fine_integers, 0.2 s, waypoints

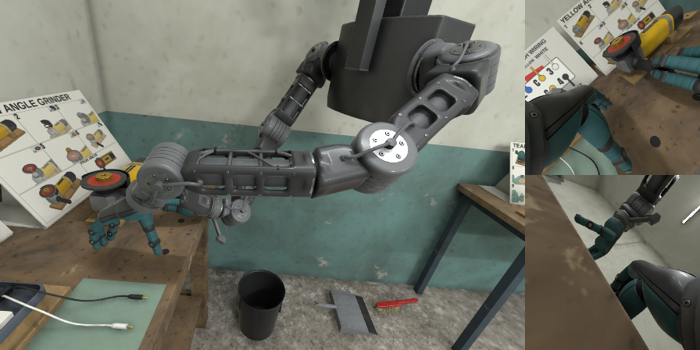R 663 -20 60, 90 -43 -11, 32 45 84, 17, tips 15 28 124, 23 59 125, 5 62 124, -10 42 56. L 721 113 53, 0 1 -100, -78 62 1, 96, tips 15 12 123, 21 -106 124, 4 -106 125, -13 -107 122. Base. Camera 679 575 427, -43 -80 -43, -90 43 10
66348,-1952,6002,11216,12752,4168,1730,1459,2826,12424,2254,5912,12461,457,6200,12380,-982,4226,5597,72116,11338,5304,-13623,28301,121,9600,1507,1201,12308,2109,-10567,12423,398,-10621,12530,-1253,-10690,12154,0,0,0

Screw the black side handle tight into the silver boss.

66313,-2226,5770,11689,12466,4335,256,2003,6493,10695,2057,4228,11719,553,4371,11596,-980,4230,5589,72062,11243,5289,-13626,28309,107,9600,1502,1198,12309,2112,-10566,12423,398,-10620,12530,-1257,-10690,12154,2,1,5
